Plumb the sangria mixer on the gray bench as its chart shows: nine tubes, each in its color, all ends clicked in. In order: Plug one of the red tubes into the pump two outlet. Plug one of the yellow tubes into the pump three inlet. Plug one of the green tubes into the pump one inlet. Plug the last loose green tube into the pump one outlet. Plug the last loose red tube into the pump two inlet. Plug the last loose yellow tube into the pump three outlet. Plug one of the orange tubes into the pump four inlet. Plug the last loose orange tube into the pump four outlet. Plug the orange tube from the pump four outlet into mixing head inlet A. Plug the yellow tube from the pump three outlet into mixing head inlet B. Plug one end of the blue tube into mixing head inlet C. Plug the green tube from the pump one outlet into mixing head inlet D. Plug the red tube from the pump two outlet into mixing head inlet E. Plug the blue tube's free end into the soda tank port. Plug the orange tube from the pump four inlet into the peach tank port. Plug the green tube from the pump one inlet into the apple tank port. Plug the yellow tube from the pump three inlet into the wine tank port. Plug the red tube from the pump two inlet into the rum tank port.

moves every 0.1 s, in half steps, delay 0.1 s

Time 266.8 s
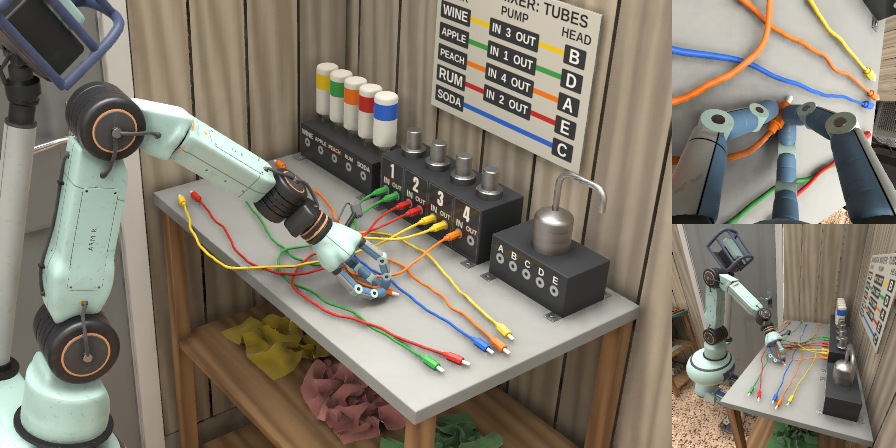C529 R526741630573568493525464410006t500485647i506503644m491509646e416649602

Rt500497500i503502500m497502500
Rt500495500i505503501m496502500
Rt500493499i509506502m492502500
Rt500495499i509505502m492501500
Rt500499500i507504502m495500500
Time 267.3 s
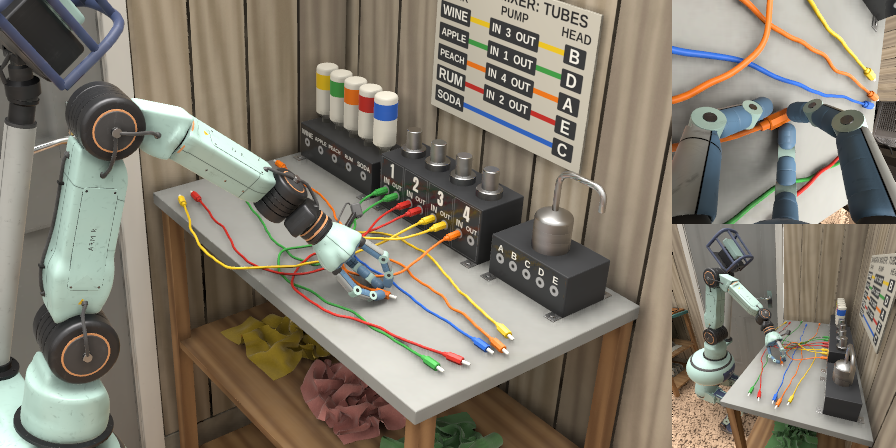C529 R526741630573568493525464410020t500478647i512507645m485511646e416649602

Rt500501500
Ri503502501
R500496500
R500488500
R498480500
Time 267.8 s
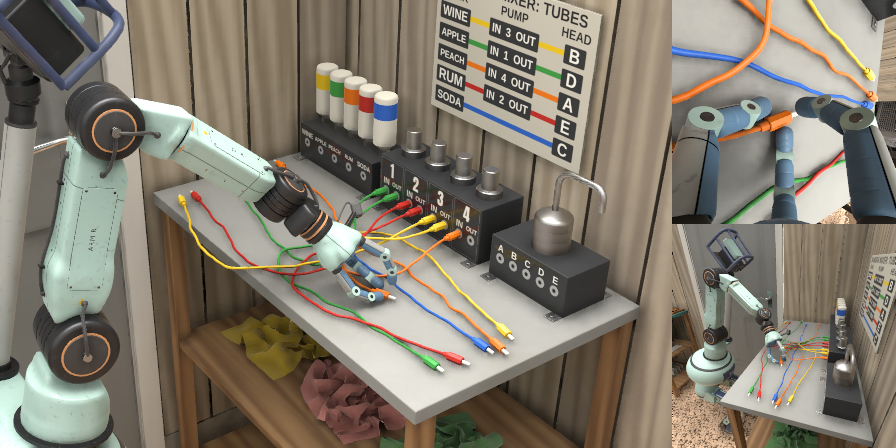C529 R526740630573568493525463410026t500478647i518510646m482511646e416649602

R490480500500498500500
R478484501500496500500
R471486500500494500500
R473488500500494500500
R484494502
